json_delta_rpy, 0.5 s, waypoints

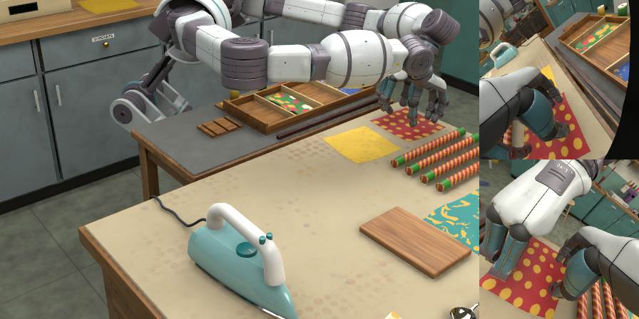R 828 -266 44, -1 1 -100, 64 77 0, 50, tips 21 23 153, 30 93 155, 6 93 155. L 745 -197 46, -1 0 -100, 65 76 -1, 50, tips 21 -23 153, 30 -93 155, 6 -93 155. Base. Camera 762 -1879 808, -25 82 -51, 96 29 0

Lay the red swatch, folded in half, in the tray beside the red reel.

{"right": {"position": {"x": 0.4, "y": 0.5, "z": -4.7}, "rotation": {"roll": 0.0, "pitch": -0.1, "yaw": 0.0}, "thumb": {"thumb_x": 0.1, "thumb_y": -0.3, "thumb_z": 0.0}, "index": {"index_x": 0.0, "index_y": 0.1, "index_z": 0.0}, "middle": {"middle_x": 0.0, "middle_y": 0.1, "middle_z": 0.0}}, "left": {"position": {"x": -0.3, "y": 0.1, "z": -4.7}, "rotation": {"roll": 0.0, "pitch": -0.1, "yaw": 0.0}, "thumb": {"thumb_x": 0.1, "thumb_y": -0.3, "thumb_z": 0.0}, "index": {"index_x": 0.0, "index_y": 0.1, "index_z": 0.0}, "middle": {"middle_x": 0.0, "middle_y": 0.2, "middle_z": 0.0}}, "base": {"forward": -0.1, "left": -0.2, "turn_left": 0.0}}
